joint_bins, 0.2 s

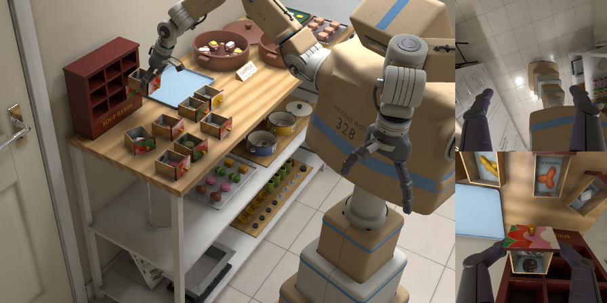R joints -13 134 -52 91 -15 19 85, 225 -762 159, 13 -35 -93, 94 34 0, 62, tips 0 -39 146, 0 39 146. L joints 163 -1 -146 78 -67 80 -123, 364 187 418, 0 0 -100, 0 -100 0, 126, tips 0 75 146, 0 -74 147. Torso joints 548. Base. Camera 1161 578 1158, -55 -56 -62, -73 68 4

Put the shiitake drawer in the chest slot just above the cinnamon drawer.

128 127 128 126 128 127 127 95 128 128 128 128 128 128 128 128 128 128 128 128 128 255 128 128 128 128 128 128 128 128 128 128
